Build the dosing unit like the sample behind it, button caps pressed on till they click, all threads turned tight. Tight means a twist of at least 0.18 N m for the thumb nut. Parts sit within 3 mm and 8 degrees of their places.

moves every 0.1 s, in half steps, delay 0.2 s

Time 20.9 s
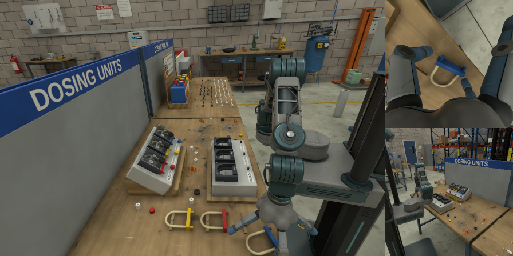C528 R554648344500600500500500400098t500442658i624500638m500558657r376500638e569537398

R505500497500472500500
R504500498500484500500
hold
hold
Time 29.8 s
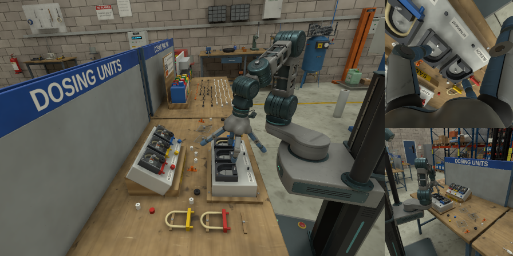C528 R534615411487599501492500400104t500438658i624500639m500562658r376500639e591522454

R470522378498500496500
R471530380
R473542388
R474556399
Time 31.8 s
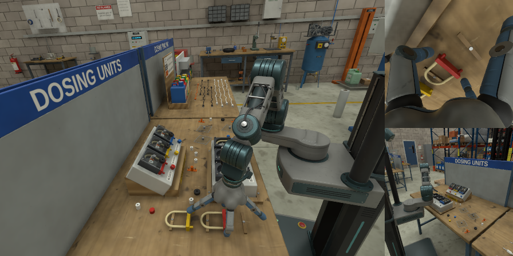C528 R521647360491600501493500400091t500446658i624500639m500556658r376500639e559539408

R500500500t500505500m500495500
R500500500500498500500t500505500m500494500
Rt500506500m500494500
Rt500506500m500494500
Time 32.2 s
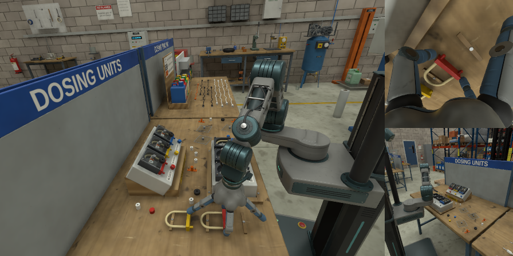C528 R521648360491600501493500400080t500452658i624500639m500550658r376500639e559540407

Rt500502499m500498499
Rt500503499i498500501m500493498r502500501
R500496500i496500504r504500504
R500482500t500504499i494500505m500492498r506500505
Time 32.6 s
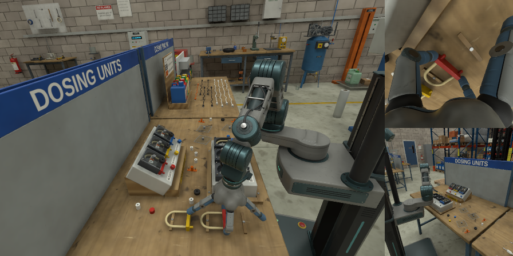C528 R521648360491600501494500400073t500456658i624500639m500547658r376500639e559540408

R501460502i493500505m500493499r507500505
R504434507i494500505r506500505
R508414516i493500505r507500505
R518402538i494500504r506500504
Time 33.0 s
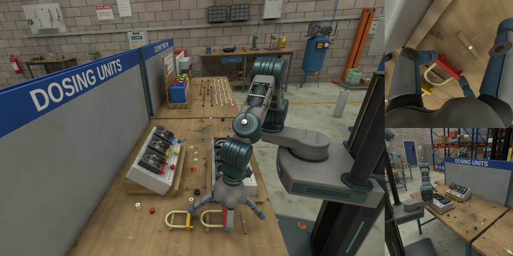C528 R521644360491600501494500400072t500455657i618500643m500546657r382500643e560538409

R528402562
R540414585
R549434601
R554458612
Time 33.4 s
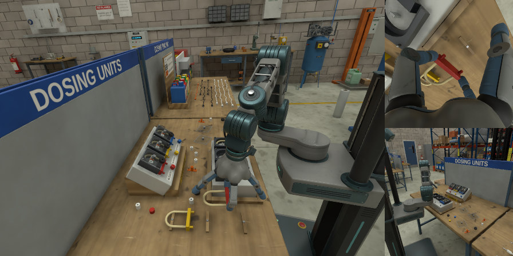C528 R525624368491600500494500400072t500455657i611500648m500547658r389500648e568529422

R554478612i499500501r501500501
R545500594
R533520571
R520534542
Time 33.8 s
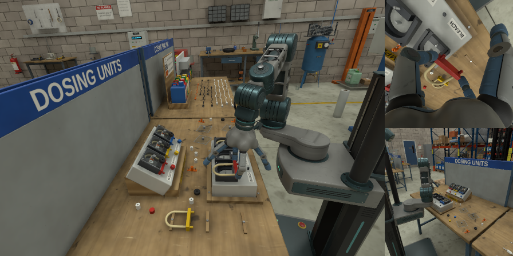C528 R536614390490600500494499400072t500455657i610500649m500547658r390500649e582522443

R510536519
R503524505
hold
hold
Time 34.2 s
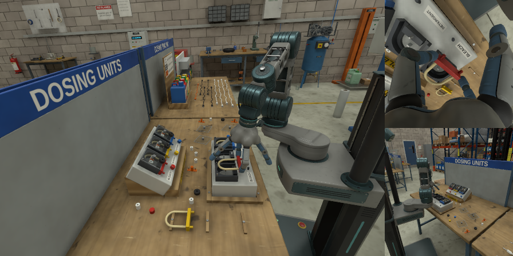C528 R541620400491600500494500400072t500455657i609500650m500547658r391500650e587522450

R501500502
hold
R500502500500500504500
R501506497502500508500
R501508497501500506500
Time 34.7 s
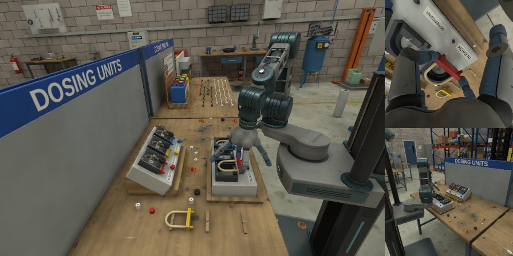C528 R541621401491600501494500400072t500455657i609500650m500547658r391500650e587522449

R499510498
R500512500
R500512500
R500510500
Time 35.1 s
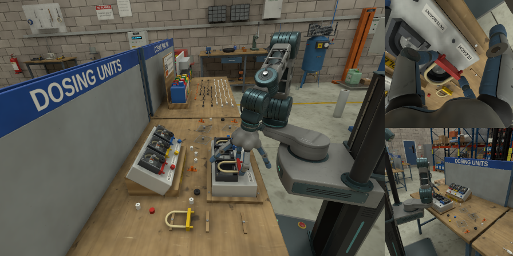C528 R540623400487599501494500400072t500455657i609500650m500547658r391500650e587522449

R500510500
R500512500
R500512500
R500512500
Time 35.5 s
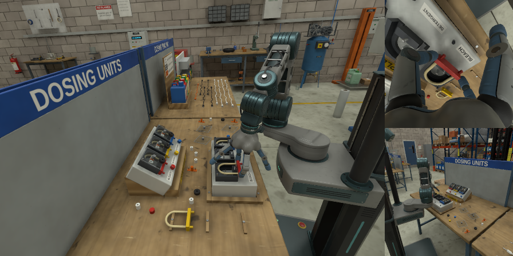C528 R541625400487599501494500400072t500455657i609500650m500547658r391500650e586522448

R500510500
R501510502
R501512502
R500510500
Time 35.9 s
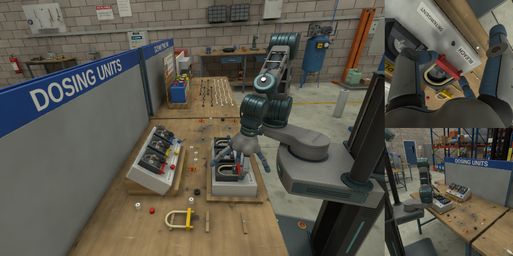C528 R541628400487599501494500400072t500455657i609500650m500547658r391500650e585522446

hold
hold
Rt500503499m500495499
R500500500500502500500t500501500m500498500
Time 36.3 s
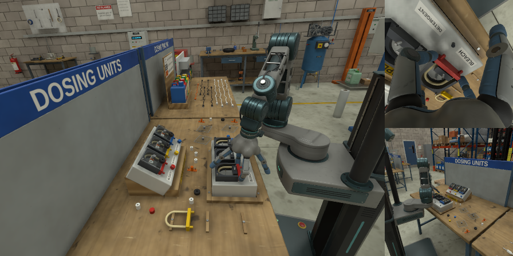C528 R541629400487599501494500400072t500455657i609500650m500546658r391500650e584522446

Rt500499500m500501500
Rt500497500m500503500
Rt500496500m500504500
hold
R500496500t500494500i506500496m500505500r494500496
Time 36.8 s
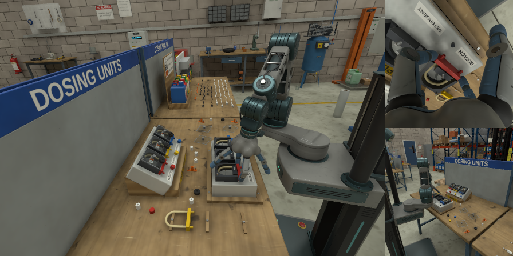C528 R541629400487599501493500400075t500454657i609500650m500548658r391500650e584522446

R500482500t500487500i510500493m500512500r490500493
R499466498i512500491r488500491
R489456492i509500492m500508500r491500492
R476454483i506500495r494500495
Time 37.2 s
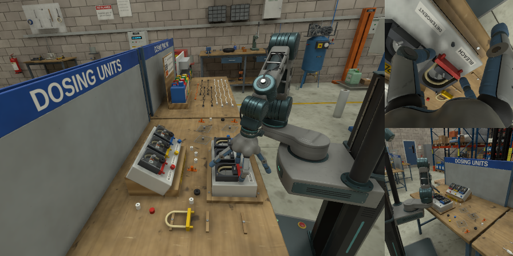C528 R541628400487599501493500400088t500446657i614500647m500554658r386500647e585522446

R451466463500500496500
R428480445499500494500i502500498r498500498
R406496429501500493500
R396506423499500494500e412534415
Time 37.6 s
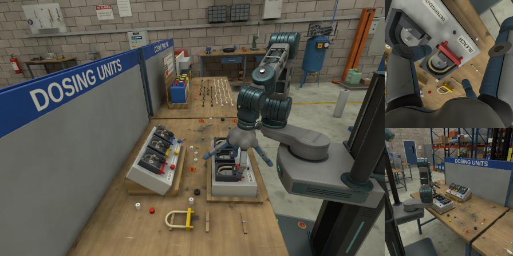C528 R535619396488599501493500400104t500439657i623500640m500561658r377500640e583522445

R393518421499500494500e408548415
R394526423499500494500
R396538422498500496500
R402550425498500496500
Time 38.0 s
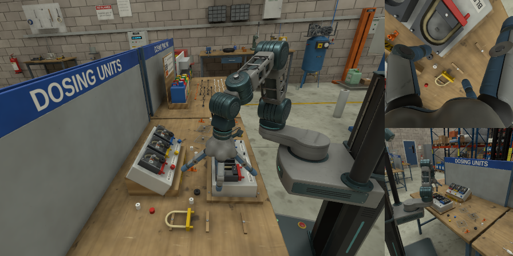C528 R515620381495600501493501400104t500439657i624500639m500561658r377500639e565529428

R421562440498500496500
R441568456
R466562475498500501500
R487546489
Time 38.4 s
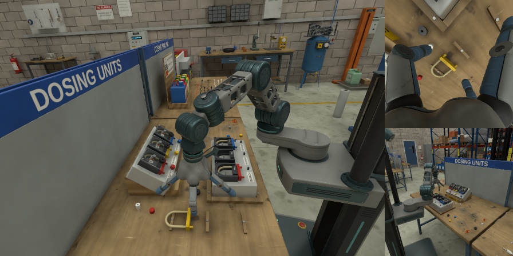C528 R495630366500600501493501400104t500439657i624500639m500561658r376500639e546542411

R498526496
hold
hold
hold
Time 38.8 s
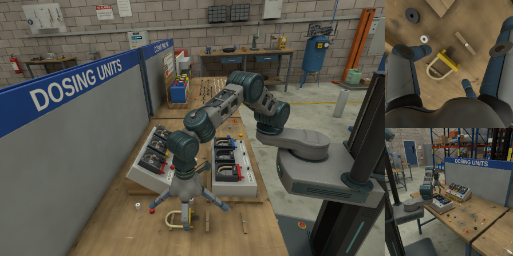C528 R490640362500600500493500400104t500439657i624500639m500561658r376500639e541548406

R500514500499500498500t500505500m500495500
R500528500
R500536500t500505500
R500532500t500505500m500495500
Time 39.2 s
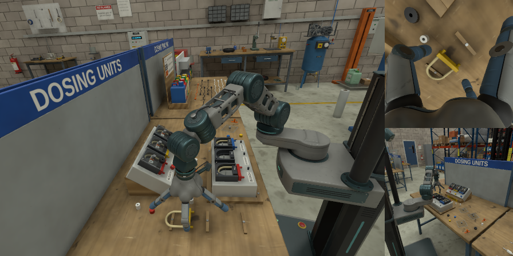C528 R490641362500600500493500400103t500439657i624500639m500561658r376500639e540548406

R501522502t500505500m500495500
R500512500t500505500m500495500
R501504502498502501500t500505500m500495500
Rt500505500m500495500
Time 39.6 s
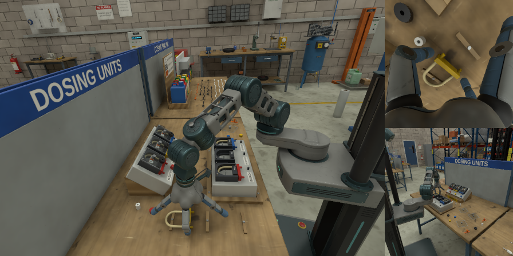C528 R490647362500600500493500400090t500446657i624500639m500555658r376500639e539551405

Rt500505500m500495500
Rt500505500m500495500
Rt500505500m500494500
R500500500500498500500t500505500m500494500
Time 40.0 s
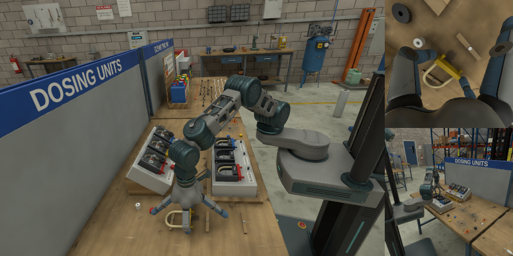C528 R490648362500600499492499400078t500452657i624500639m500549658r376500639e539551405

Rt500502500m500496499
Rt500503499i498500502m500493498r502500502
R500498500i495500504r505500504
R500484500t500505499i494500505m500492499r506500505
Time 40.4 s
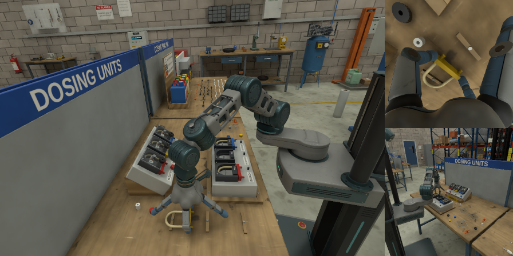C528 R490648362500600499493499400073t500455658i624500639m500547658r376500639e539551405

R501464502i495500504m500493499r505500504
R505442506i493500505r507500505
R513426516i493500505r507500505
R528418535i493500505r507500505
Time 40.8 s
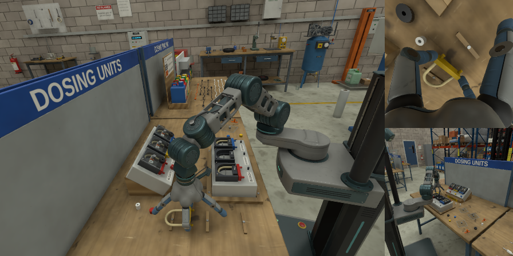C528 R490644362500600499493499400072t500455657i618500643m500546658r382500643e540549406

R544418554
R558428571
R569440584
R573454592
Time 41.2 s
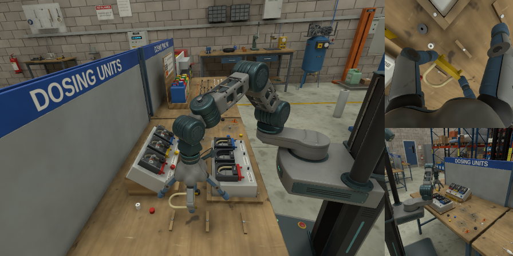C528 R496628369499600499493499400072t500455657i611500648m500546658r389500648e548539414

R577464595
R578472597
R578476597
R579484599
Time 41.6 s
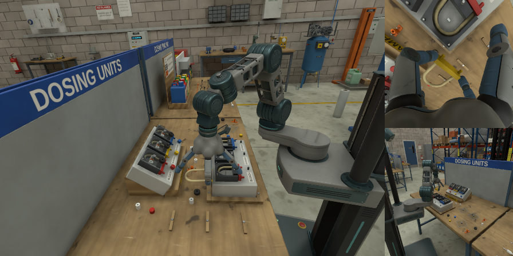C528 R511618388499600499493499400072t500455657i610500649m500546658r390500649e564528432

R579490599
R578496597
R575504592
R562516576
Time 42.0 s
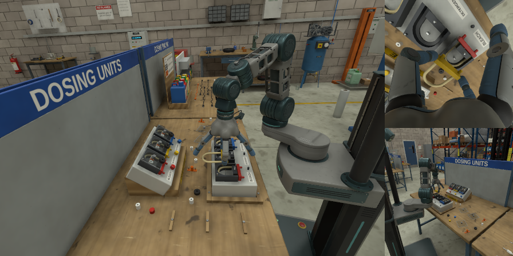C528 R527614408499600499493499400072t500455657i610500649m500546658r390500649e582522449

R547524559
R528532535
R513532516
R505520504
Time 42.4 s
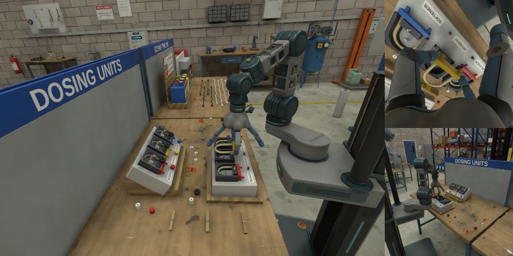C528 R540616424499600499493499400072t500455657i610500649m500546658r390500649e597521460

R501506502
hold
hold
hold
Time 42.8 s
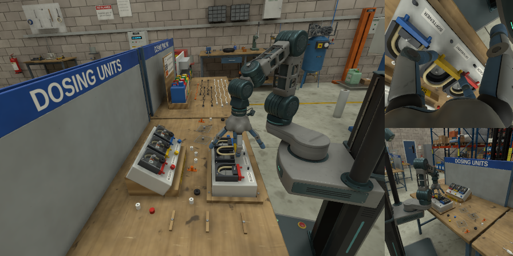C528 R542621426500600499493499400072t500455657i610500649m500546658r390500649e597521460

R500502500502502504500
R502504499502502508500
R502508499
R500510500
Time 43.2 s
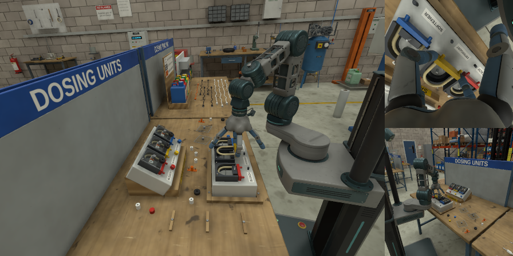C528 R542621427498600500492500400072t500455657i610500649m500546658r390500649e597521460

R501512502
R500512500
R500512500
R500512500
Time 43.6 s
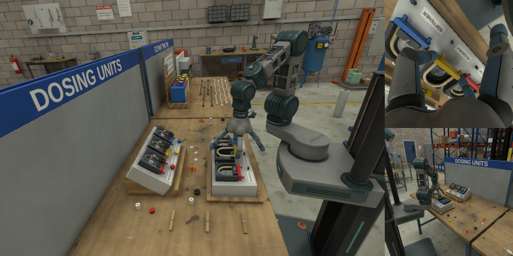C528 R542623427497600500492500400072t500455657i610500649m500546658r390500649e597521460

R500510500
R500510500
R500512500
R500512500
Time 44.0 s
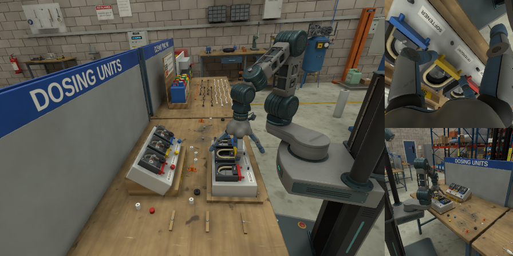C528 R542626427497600500492500400072t500455657i610500649m500546658r390500649e596521459

R500510500
R500510500
R500510500
R500508500
